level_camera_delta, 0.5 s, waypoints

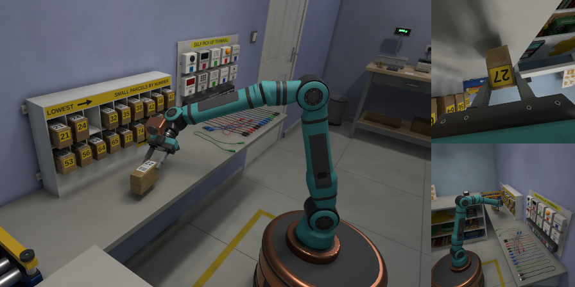R -193 623 996, -32 56 -77, 92 -1 -39, 48. Base. Camera 728, 4 46 89, 100 -9 0

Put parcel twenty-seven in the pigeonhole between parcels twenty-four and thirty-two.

R484366447510566493497 B500500500
